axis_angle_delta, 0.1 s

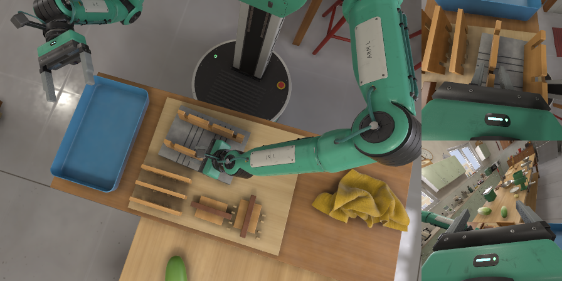R 605 -248 405, 76 65 -7, 58 -72 -38, 110. L 572 46 88, 4 -68 -74, -100 -6 -1, 34. Camera 700 180 1051, -19 -11 -97, -45 90 -2

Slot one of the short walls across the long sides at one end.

right position: 0.0 0.0 0.0; rotation: -0.38 -0.92 -0.06 0.1
left position: 0.0 0.4 1.4; rotation: 0.19 -0.96 0.21 0.1
